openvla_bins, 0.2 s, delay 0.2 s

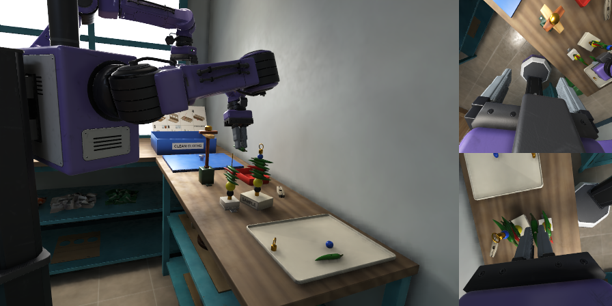R 41 -28 984, 10 99 -13, -91 4 -40, 13. L -182 -285 1083, -6 97 23, 81 18 -56, 94. Base. Camera 426, 6 -97 -23

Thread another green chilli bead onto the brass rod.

128 128 128 128 128 128 22 128 128 128 128 128 128 255 128 128 128
